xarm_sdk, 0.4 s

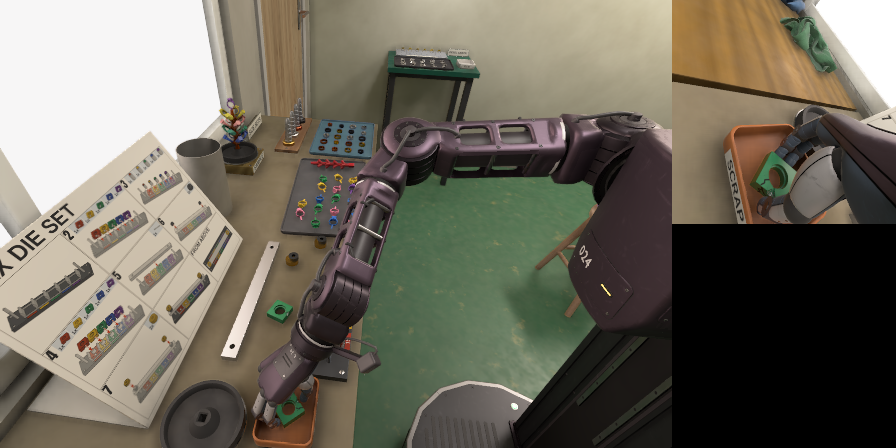R 526 137 18, 0 0 -100, 74 67 0, 39, tips 12 13 105, 20 64 105, 5 64 105, -9 35 47, -18 35 43. Camera 444 370 568, 7 -77 -63, -99 -12 3
arm.set_servo_cartesian([525.9, 137.4, 17.7, -179.9, 0.1, 132.0])
arm.set_gripper_position(410)
arm.move_thumb(12.3, 12.7, 104.6)
arm.move_index(20.1, 64.2, 105.3)
arm.move_middle(5.2, 64.2, 105.2)
arm.move_ring(-8.5, 35.1, 47.4)
arm.move_little(-18.3, 35.3, 43.0)

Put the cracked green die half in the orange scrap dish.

arm.set_servo_cartesian([526.8, 136.8, 27.1, -179.9, 0.0, 131.5])
arm.set_gripper_position(466)
arm.move_thumb(12.4, 11.7, 104.6)
arm.move_index(20.2, 68.1, 105.4)
arm.move_middle(5.2, 69.5, 105.2)
arm.move_ring(-8.8, 34.4, 48.2)
arm.move_little(-18.3, 35.3, 44.0)
